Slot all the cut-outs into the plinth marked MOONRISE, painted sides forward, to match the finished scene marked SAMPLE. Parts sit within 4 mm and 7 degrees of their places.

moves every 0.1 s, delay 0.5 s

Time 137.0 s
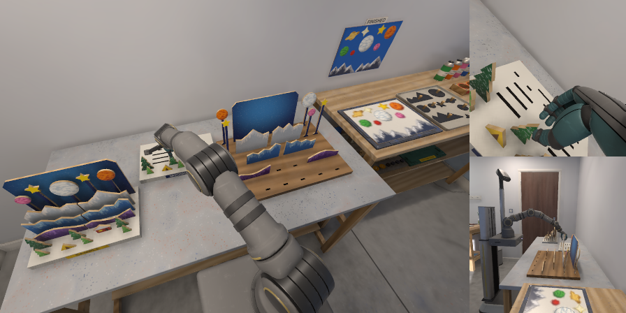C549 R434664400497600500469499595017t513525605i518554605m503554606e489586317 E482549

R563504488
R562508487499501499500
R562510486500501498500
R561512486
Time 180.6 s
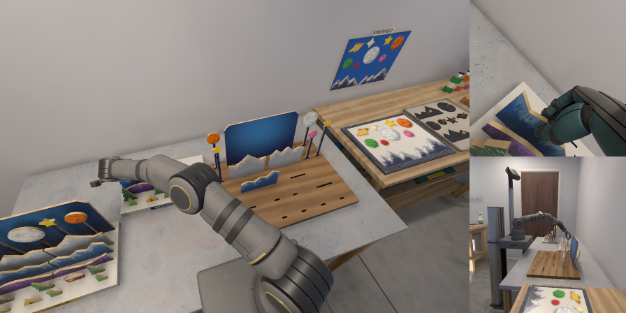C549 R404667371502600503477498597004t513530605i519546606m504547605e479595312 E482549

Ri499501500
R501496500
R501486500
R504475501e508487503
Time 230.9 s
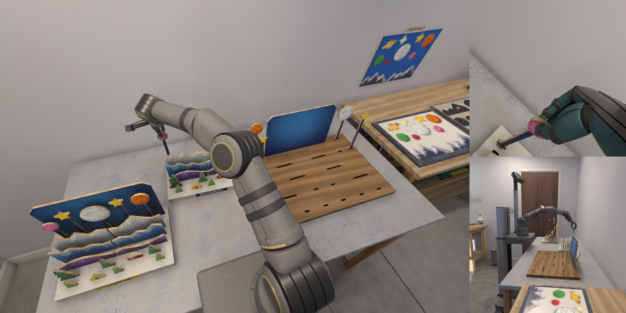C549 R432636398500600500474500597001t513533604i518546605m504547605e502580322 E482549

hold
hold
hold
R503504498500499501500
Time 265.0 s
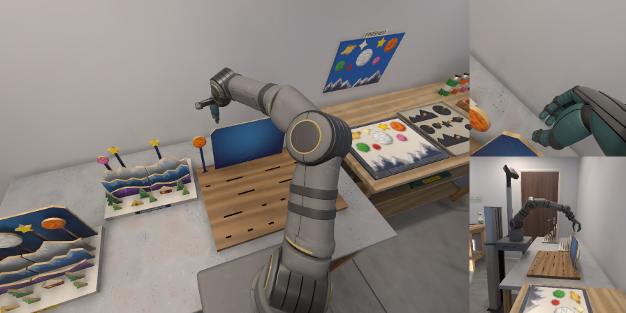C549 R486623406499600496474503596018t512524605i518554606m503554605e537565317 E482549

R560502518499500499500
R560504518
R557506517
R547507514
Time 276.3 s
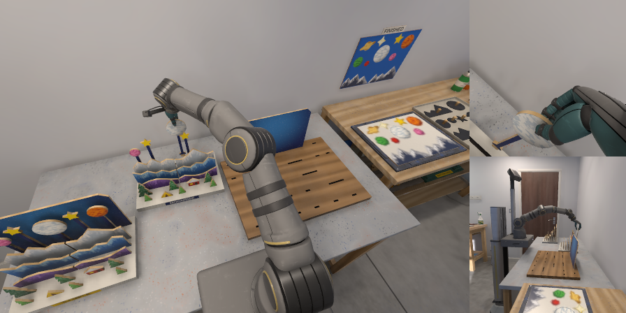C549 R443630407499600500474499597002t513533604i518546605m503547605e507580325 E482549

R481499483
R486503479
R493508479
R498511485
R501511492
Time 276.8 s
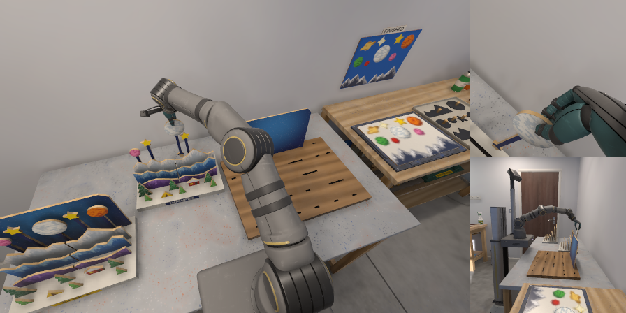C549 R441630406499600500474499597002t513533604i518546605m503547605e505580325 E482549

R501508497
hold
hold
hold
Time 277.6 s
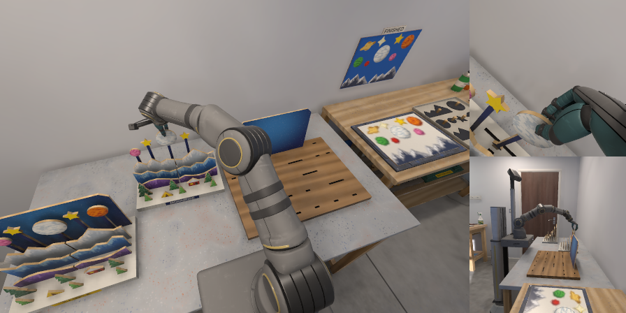C549 R435634397499600501474499597002t513533604i518546605m503547605e504576322 E482549

hold
hold
hold
hold
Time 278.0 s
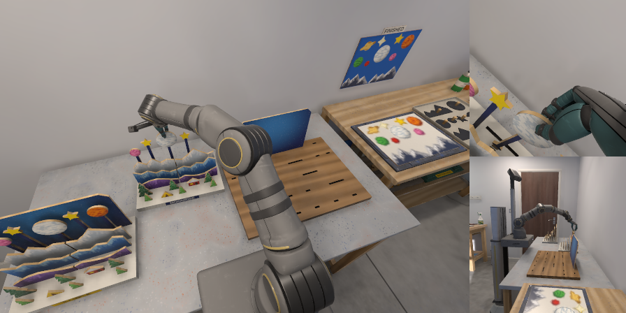C549 R435635395500600502475498597002t513533604i518546605m503547605e504575320 E482549

hold
R501501500
R501503500
R501505500
R500506500
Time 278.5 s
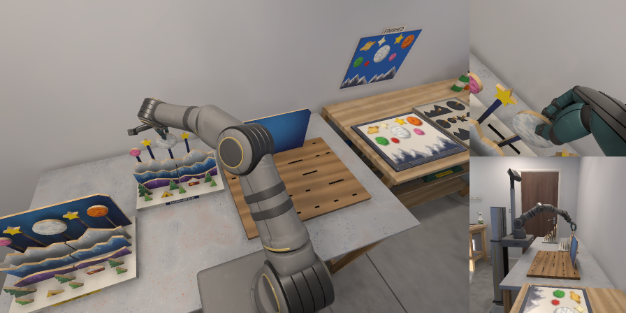C549 R436635394500600502476498597002t513533604i518546605m503547605e505573320 E482549

R500506500
R501506500
R501505500
R501505500
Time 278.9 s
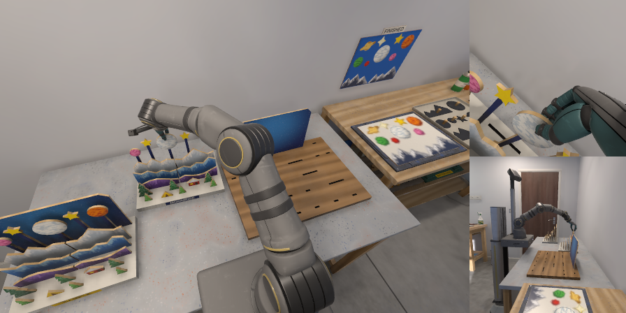C549 R436636394500600502476498597002t513533604i518546605m503547605e505573320 E482549

hold
hold
hold
Rt501508498i499494498m501497499
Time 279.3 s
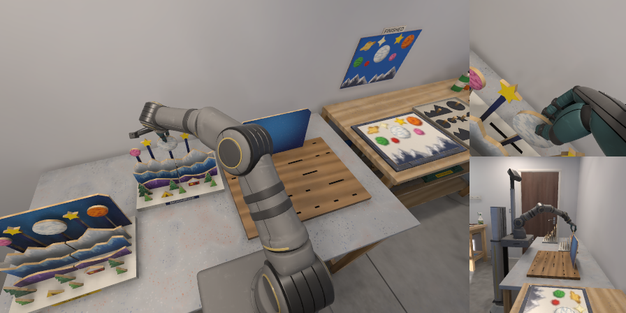C549 R436639394501600502476498597002t513533604i518546605m503547605e504574320 E482549

Rt500502500i500498500m500499500
Rt500499500i500501500m500501500
Ri500501500m500501500
Rt500499499i500502499m500502499
Rt500498500i500503500m500503500
Rt500495500i500505500m500505500
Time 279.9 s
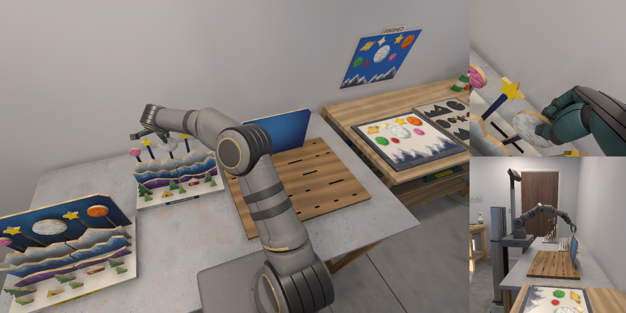C549 R435640393500600502476498597002t513532604i518547605m503547605e504574320 E482549

Rt500495500i500505500
Rt500496500
hold
Ri499501500
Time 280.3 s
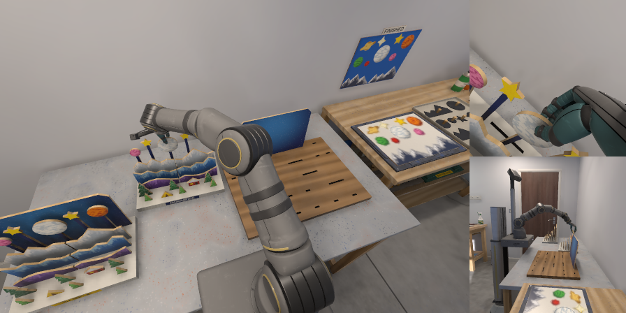C549 R435640393500600502476498597006t513531604i518548605m503549605e504574320 E482549

hold
hold
hold
hold
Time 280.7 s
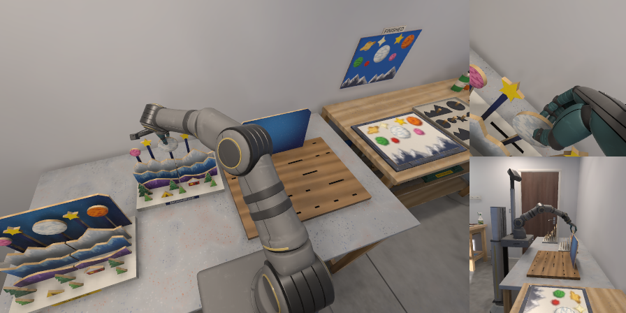C549 R435640393500600502476498597015t512526604i518554605m503554605e504574320 E482549

hold
hold
R501490500
R502481500
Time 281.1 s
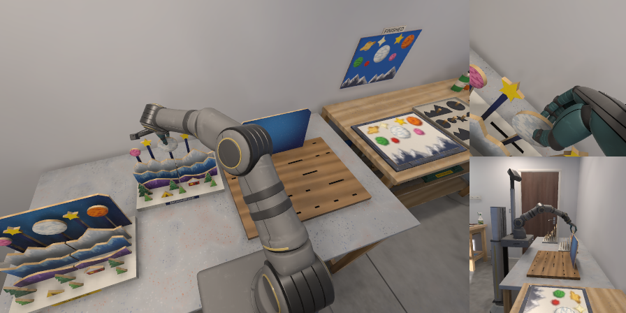C549 R435640393500600502476498597016t512525604i517554605m503554605e504574320 E482549

R506478501
R513481503
R528482506499499500500
R542480509498498499500e530484498
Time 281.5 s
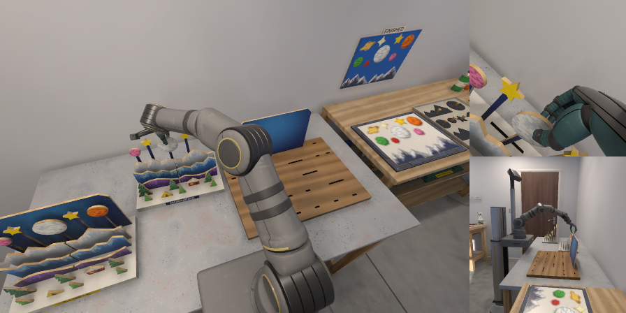C549 R435640393501600502476498597016t512525604i517554605m503554605e504574320 E482549

R553480511497498499500e536484497
R557482512496498499500e537487497
R559487512494497499500
R560492513492496499500
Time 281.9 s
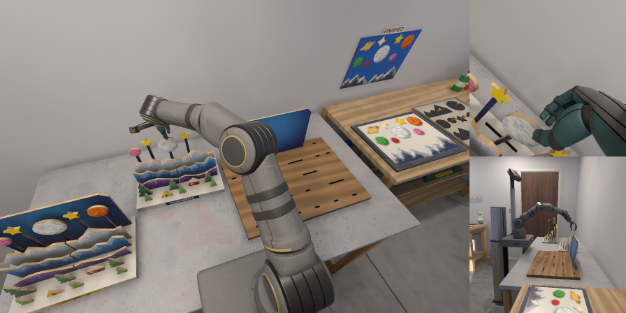C549 R438632394500600502476498597016t512525604i517554605m503554605e506572319 E482549

R561500513493496499500
R560506513
R556510512
R549511511499500500500
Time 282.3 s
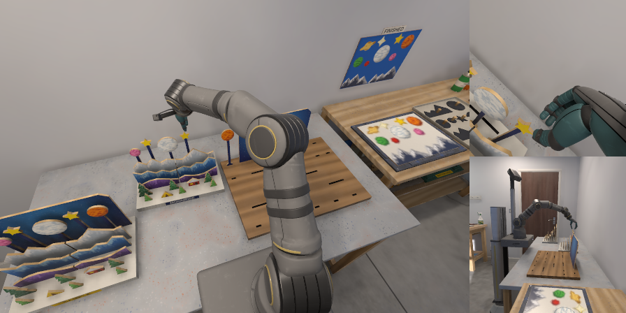C549 R457626398501600498473502596016t512525604i517554605m503554605e518566318 E482549

R535512508
R521511505
R508507502
hold
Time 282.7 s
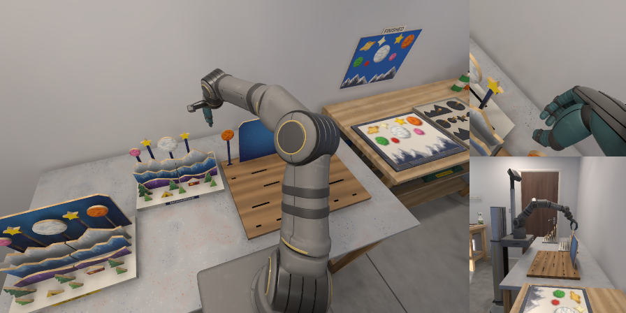C549 R480626402503600492469509595016t512525604i517554605m503554605e530565317 E482549

hold
R500500500
hold
R501501500
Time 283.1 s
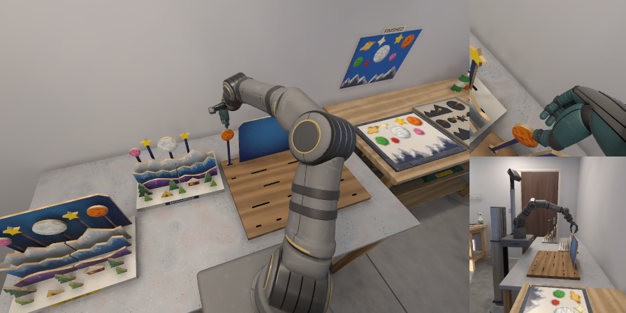C549 R492630405502600491469510595016t512525604i517554605m503554605e537565317 E482549

R501508499e503502502
R501517497e503504503
R501523497e502504504
R501523497e500504504
R501515498
hold
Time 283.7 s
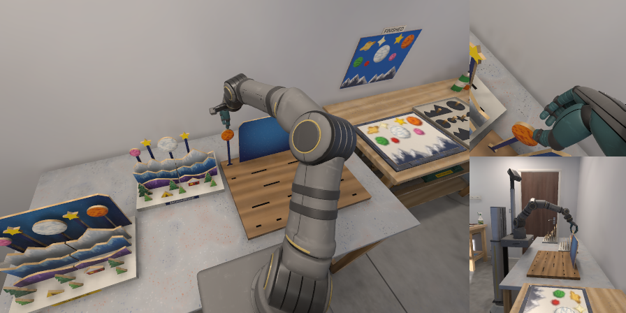C549 R492631405503600491469510595016t512525604i517554605m503554605e537565317 E482549

R500501500
Rt500502500i500498500m500498500
Rt500504500i500496500m500496500
Rt500504500m500496500
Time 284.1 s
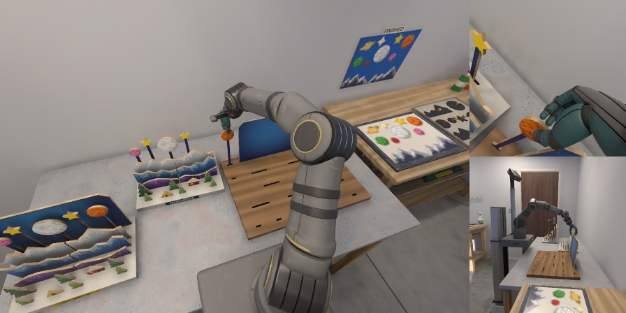C549 R492638404503600491469510595016t512525604i517554605m503554605e538567318 E482549

Rt500504500i500496500m500495500
R500499500500500499500t500504500i500496500m500495500
Rt500504500i500496500m500495500
Rt500504500i500495500m500495500
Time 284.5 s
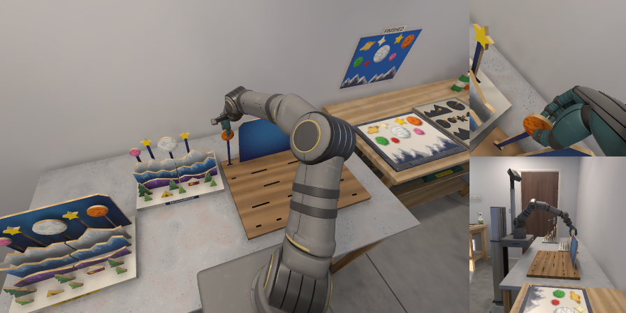C549 R492640403503600491469510595015t513526604i517553605m503553605e538567318 E482549

Rt500499500i500495500m501500500
Rt500502499i500498500m500498499
Rt501508498i500498499m500497499
Rt501513496i500496497m500496498
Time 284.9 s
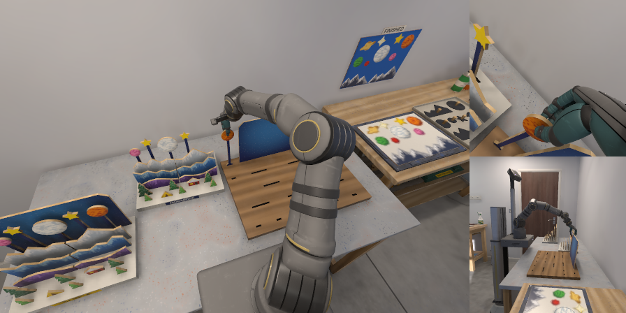C549 R492640403503600491469510595005t513530604i517548605m503547605e538567318 E482549

Rt501515495i500493497m501495498
Rt501513495
hold
Rm500494497
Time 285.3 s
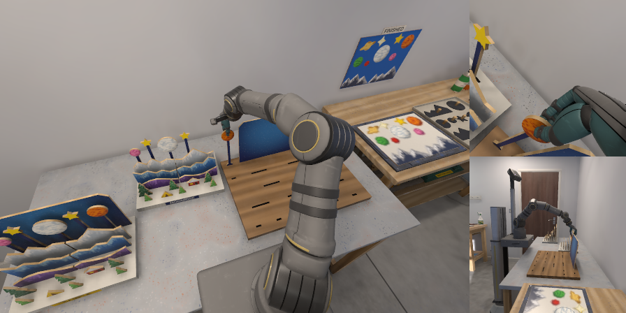C549 R492639403503600491469510595004t513530605i518546606m503546606e538567318 E482549

hold
R500498500
R500491500
R500484501
R497479503502501501500
R491477506505503502500
R480474511507504503500
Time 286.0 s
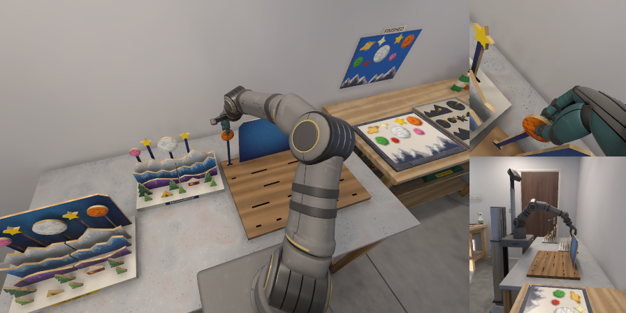C549 R492640403503600491469510595001t513532604i518546605m504546606e538567318 E482549

R470474515508504503500
R461482511
R458494505
R458507497501501500500
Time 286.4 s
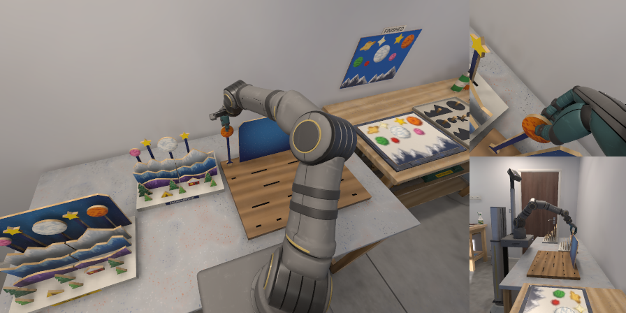C549 R492634404503600492470508595001t513532604i518546605m504546606e537566317 E482549

R461515493
R472518493
R485515496
R495510498
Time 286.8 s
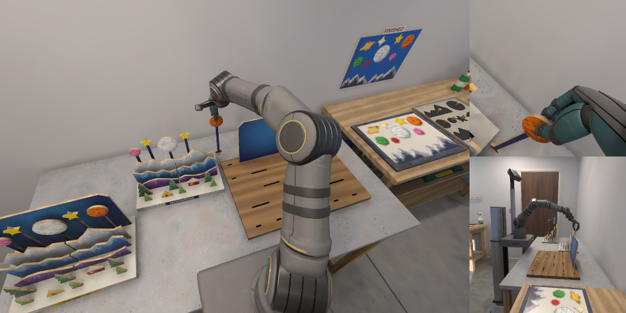C549 R480626409500600500474500597001t513532604i518546605m504546606e531565318 E482549

hold
hold
hold
R502500496501499500500e505497498
